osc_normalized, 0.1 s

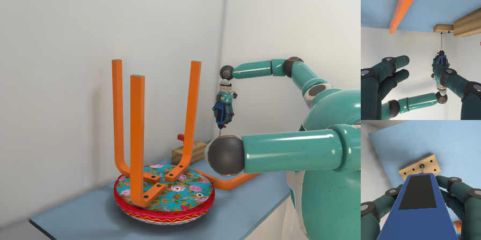R 391 -601 180, 2 -2 -100, -75 66 -2, 36, tips 0 -26 145, 12 27 146, -12 28 147. L 323 -209 182, -13 -93 -34, 98 -16 7, 34, tips 0 26 146, 12 -25 147, -12 -25 147. Base. Camera 364 1021 663, 13 -95 -30, -98 -16 7

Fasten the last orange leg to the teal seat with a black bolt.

[0.000, 0.000, 0.000, 0.000, 0.000, 0.000, 0.68, 0.000, 0.000, 0.000, 0.000, 0.000, 0.000, 0.000, 0.000, 0.000, -0.037, -0.086, -0.091, 0.155, -0.041, -0.088, 0.44, 0.000, 0.000, 0.000, 0.000, 0.000, 0.000, 0.000, 0.000, 0.000, 0.000, 0.000, 0.000]
